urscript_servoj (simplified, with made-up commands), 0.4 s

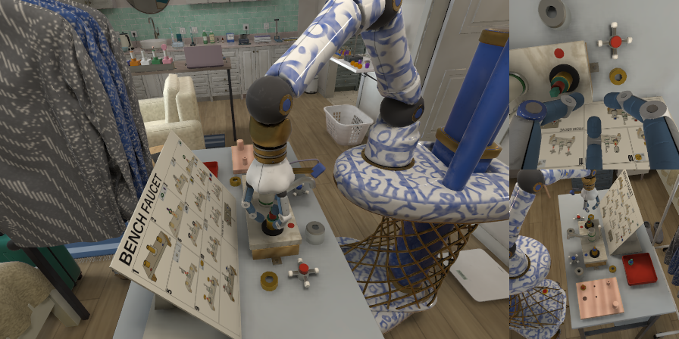R joints -32 32 13 86 -8 62 -15, 445 338 154, 0 0 -100, 47 88 0, 27, tips 0 -22 147, 19 11 146, -18 11 146. Torso joints 518. Base. Camera 446 729 536, 6 -83 -56, -100 -4 -4
servoj([-0.5586, 0.5672, 0.2310, 1.5030, -0.1352, 1.0860, -0.2646])
rq_move(206)
set_thumb([0.000, -0.022, 0.147])
set_index([0.019, 0.011, 0.146])
set_middle([-0.018, 0.011, 0.146])
set_torso([0.518])
set_base([0.000, 0.000, 0.0000])

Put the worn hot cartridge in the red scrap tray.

servoj([-0.4495, 0.4830, 0.2456, 1.6926, -0.1295, 0.9827, -0.4317])
rq_move(202)
set_thumb([0.000, -0.023, 0.147])
set_index([0.020, 0.012, 0.147])
set_middle([-0.019, 0.011, 0.147])
set_base([0.000, 0.000, 0.0002])
